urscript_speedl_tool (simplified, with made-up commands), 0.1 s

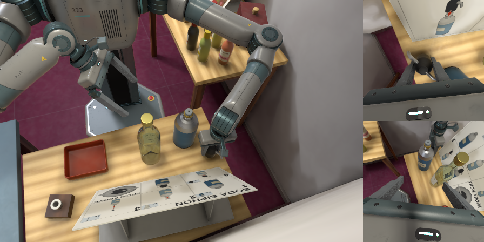R -127 647 451, 57 82 -6, -11 0 -99, 128. L 187 893 362, 0 100 0, -98 0 -20, 49. Base. Camera 922, 7 87 49, 100 -8 0

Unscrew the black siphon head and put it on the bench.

right: speedl(in_tool([0.000, 0.000, 0.000, 0.00, 0.00, 0.00]), a=5)
right: rq_move(0)
left: speedl(in_tool([0.001, -0.007, 0.031, 0.00, 0.00, 0.00]), a=5)
left: rq_move(177)
set_base([0.000, 0.000, 0.00])
